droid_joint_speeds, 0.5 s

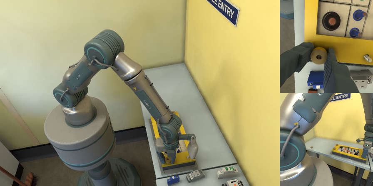R joints 56 38 109 1 32 63, 322 -434 60, 1 0 -100, 87 -49 0, 26. Torso joints 234. Base. Camera 40 -889 973, 27 69 -67, 89 -45 -11

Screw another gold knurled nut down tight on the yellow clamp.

[0.05, 0.00, 0.00, 0.00, 0.01, 2.07, 1.00, 0.000, 0.000, 0.000, 0.000]
